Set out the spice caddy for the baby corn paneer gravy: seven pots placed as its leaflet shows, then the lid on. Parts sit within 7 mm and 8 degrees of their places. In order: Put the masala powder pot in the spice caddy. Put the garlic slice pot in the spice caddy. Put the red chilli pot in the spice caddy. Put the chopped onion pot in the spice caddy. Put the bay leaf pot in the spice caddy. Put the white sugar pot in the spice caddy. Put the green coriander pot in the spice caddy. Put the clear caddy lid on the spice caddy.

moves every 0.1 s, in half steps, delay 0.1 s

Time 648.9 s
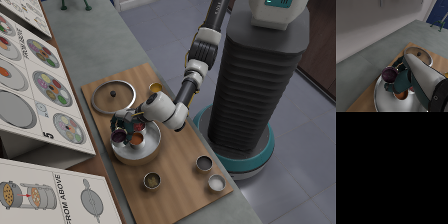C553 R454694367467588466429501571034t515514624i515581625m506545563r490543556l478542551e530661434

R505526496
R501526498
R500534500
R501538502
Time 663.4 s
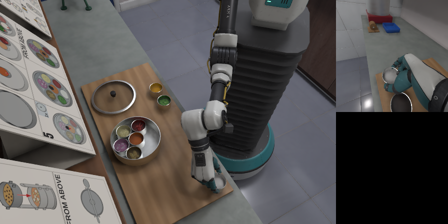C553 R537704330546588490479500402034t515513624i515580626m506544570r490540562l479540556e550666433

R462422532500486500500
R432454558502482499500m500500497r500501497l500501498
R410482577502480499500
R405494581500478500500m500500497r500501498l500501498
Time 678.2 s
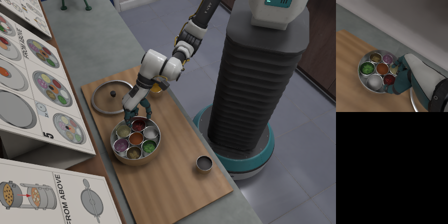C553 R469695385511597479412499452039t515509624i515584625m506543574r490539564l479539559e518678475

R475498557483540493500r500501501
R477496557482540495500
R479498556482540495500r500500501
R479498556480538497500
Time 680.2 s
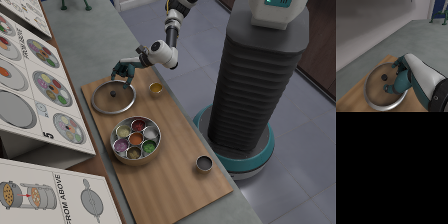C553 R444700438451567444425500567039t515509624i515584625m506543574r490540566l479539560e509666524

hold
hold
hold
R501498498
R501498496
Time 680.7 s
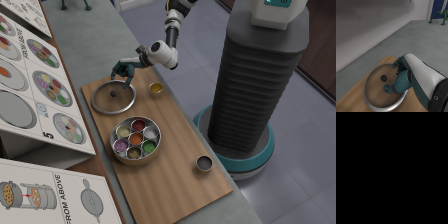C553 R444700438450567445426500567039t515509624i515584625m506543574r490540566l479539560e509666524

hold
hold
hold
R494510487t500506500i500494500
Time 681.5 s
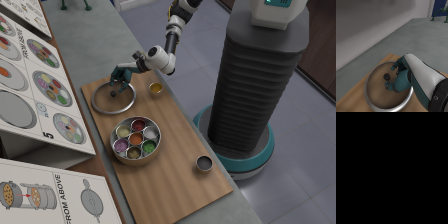C553 R440705434451567445426501567024t515520624i515573625m506543574r490540566l479539560e512670519

R489526483t500499500i500497500
R495516491t501505499i501492499m500500499r500500499l500500499
Rt500502500i500497500m500500501r500501500l500501500
Ri500501500m500500501l500501500
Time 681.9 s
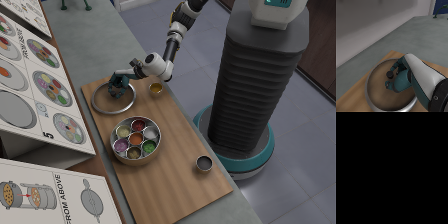C553 R438710431451567445426500567020t515521624i516569625m506543573r490540566l479539559e515675513

Rr500500501l500500501
hold
Rt500511500i501488500
Rt500512500i500488500
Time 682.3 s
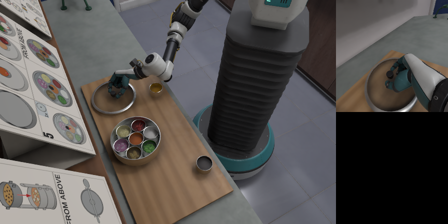C553 R438710431451567445426500567021t515521624i515571625m506543575r490540566l479539560e515675513

Rt500512500i500489500
Rt500503498i500497498m500500499r500500499l500500499
Rt502513495i503487494m500500497r500500497l501500497
Rt502522491i504478490
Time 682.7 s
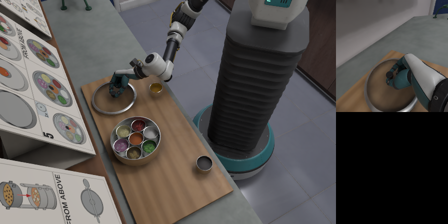C553 R438710431451567445426500567010t515529625i515564626m506543574r490540566l478539560e515675513

R501486498t503524491i504477490m500500497r500500497
R502466499t503526490i504475490m500500497r500500497l501500497
R502442499m500500497
R502418499m500500497r500500497
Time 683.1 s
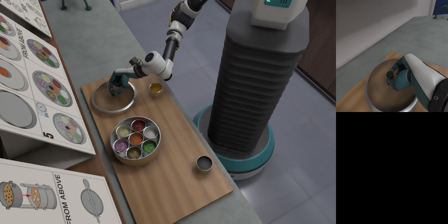C553 R438705431451567445426501567008t515530624i516563625m507544570r490540562l479539556e512673514

R509412483m500500497r500500497l500500498
R524420455
R539446428m500500497r500501497l500500498
R550472408
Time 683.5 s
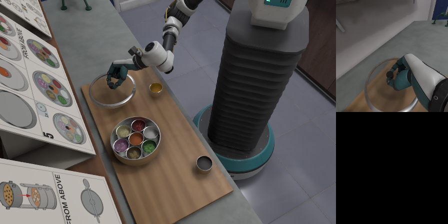C553 R440692427451567444426501567008t515531623i516563625m507544567r490540559l479539554e508670513

R553490399501500502500m500500497l500501498
R555498396
R555498398m500501498r499501499
R555496398
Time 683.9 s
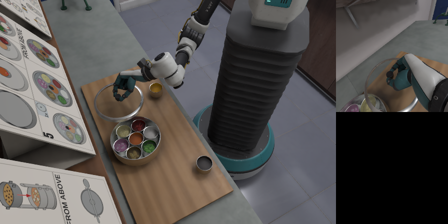C553 R450691407450567445426500567008t515531623i516563625m507544564r490541557l479540552e524683489

R552496401r499501499l500501499
R552498403
R550504410
R546506417498498501500r500502499l500501500
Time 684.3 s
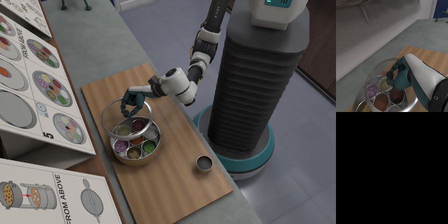C553 R460691388450567445426500567008t515531623i516563625m507545563r490542556l478541551e537684467

R538508430
R531508445
R522506462
R513502481
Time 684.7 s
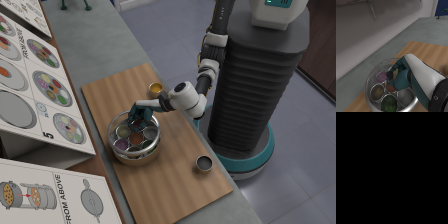C553 R467693375450567445425500567008t515531623i516563625m507545563r490543556l478542551e543680455

R505498496
hold
hold
hold
hold
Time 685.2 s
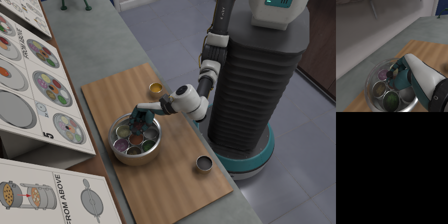C553 R467694373451567444425500566008t515531623i516563625m507545563r490543556l478542551e544680453

R503494503
R504494505
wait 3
R500500500
R498504501
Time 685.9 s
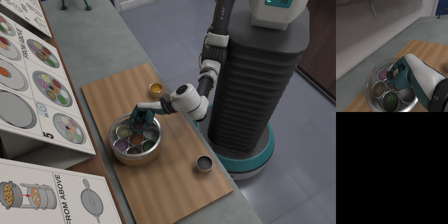C553 R467694374451567444425500566008t515531623i516563625m507545563r490543556l478542551e545680453

R498508501
R501508502
R502512501
R502514501
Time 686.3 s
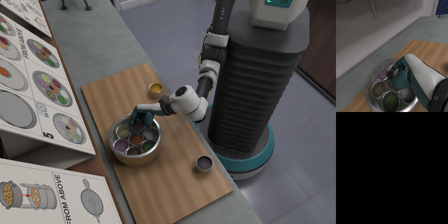C553 R467696373451567444425500566008t515531623i516563625m507545563r490543556l478542551e544680454

R502518501
R502516501
R503510503
hold
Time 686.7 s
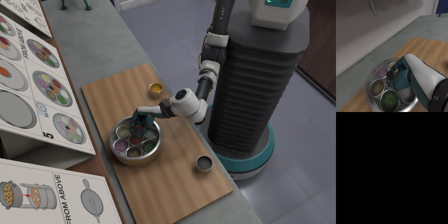C553 R467700373451567444425500566008t515531623i516563625m507545563r490543556l478542551e544680454

hold
R502498501t502513496i502487496
Rt499500500i500499500
Rt500498500i500502500
Rt500496500i500504500
Rt500489500i500511500m500499503r500499502l500499501
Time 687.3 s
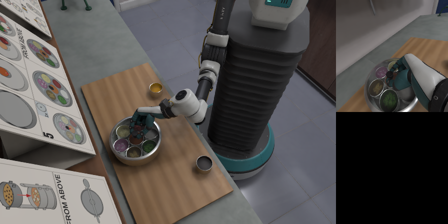C553 R467700374450567444425500566011t515529624i516564625m507545563r490543556l478542551e544680454

Rt500486500i500514500m500500506r500496504l501498505
Rt500490500i500510500m500498507r500499505l500499503
Ri500504500m500500506r500499503l501499506
Ri499500500m499500505r500501505l501499504
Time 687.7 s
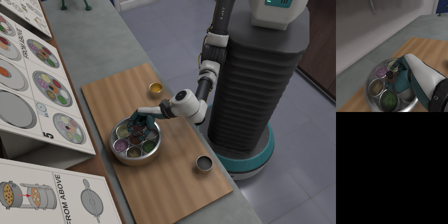C553 R467700374451567444425500566029t515517624i516577625m507544568r490540559l478540554e544680454

hold
R502486501t500501501m500500503l501499502
R503466503r500500502
R509440510499500502500m500500501l500500501
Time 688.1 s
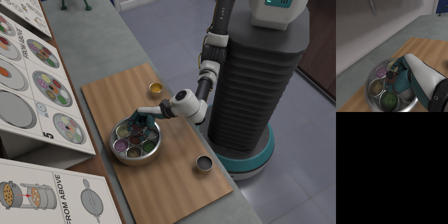C553 R467700374451567444425500566030t515516624i515578625m506544573r490541564l479539558e544680454

R521418523495500506500
R532410536492500507500r500499501
R538412545488500510500
R538422545490500509500
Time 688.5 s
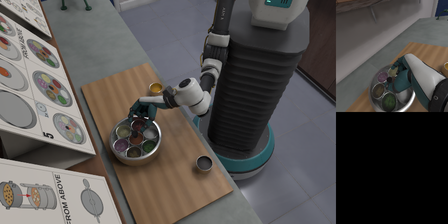C553 R470686377449564442425500566029t515517625i515577625m506544574r490541565l479539559e547681456

R535434542492502509500
R526452530493502506500
hold
hold
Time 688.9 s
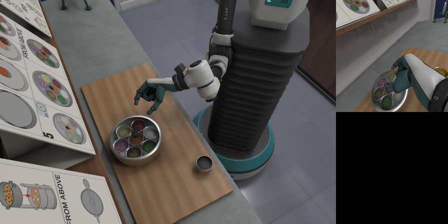C553 R476674385445558439425500567029t515517625i515577625m506544574r490540566l479539559e553684460

R502496499
hold
hold
hold
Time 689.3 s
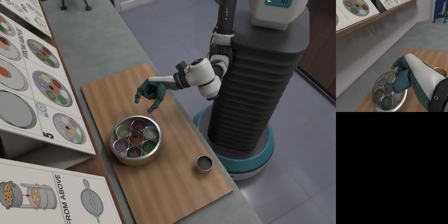C553 R476673385445557439425500567029t515517625i515577625m506544574r490540566l479539559e554684460

hold
hold
hold
hold
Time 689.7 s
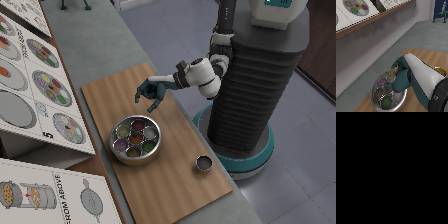C553 R477673385445557439425500567029t515517625i515577625m506544574r490540566l479539559e554684460

hold
hold
hold
hold
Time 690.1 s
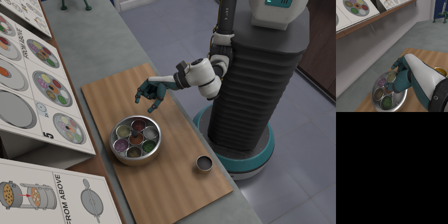C553 R477673385445557439425500567029t515517625i515577625m506544574r490540566l479539559e554684460

done
